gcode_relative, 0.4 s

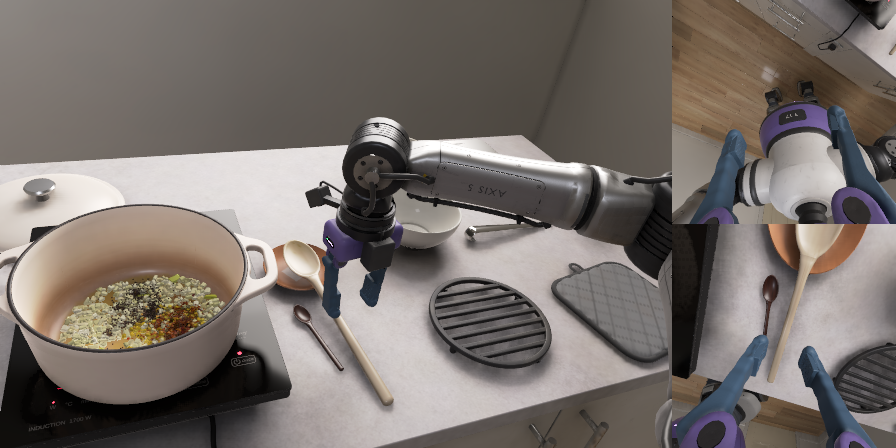R 385 -525 80, 1 -1 -100, -59 -81 0, 40. L 308 -3 425, 0 0 -100, 0 -100 0, 100. Camera 231 -35 554, 29 -76 -58, -89 -43 11

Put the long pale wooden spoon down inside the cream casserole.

T1 G91 G1 X19.9 Y-15.9 Z-39.3 A-2.9 B-4.3 C0.1 S31.4
